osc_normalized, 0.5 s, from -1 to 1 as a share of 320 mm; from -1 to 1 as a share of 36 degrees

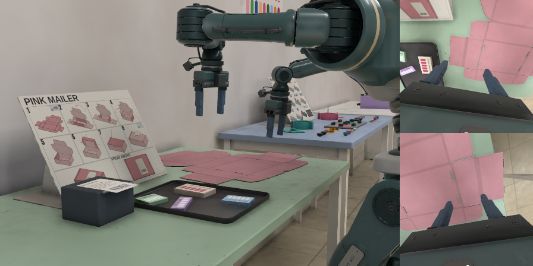R 527 -163 101, 10 2 -99, 17 -99 0, 66. L 505 175 203, 5 1 -100, 8 -100 -1, 83. Base. Camera -504 1108 326, 74 -66 -14, -66 -75 -1

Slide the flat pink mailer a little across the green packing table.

[0.002, 0.005, -0.005, 0.000, 0.000, 0.000, -0.20, -0.077, -0.115, -0.280, -0.003, -0.076, 0.104, -0.21, 0.000, 0.000, 0.000]
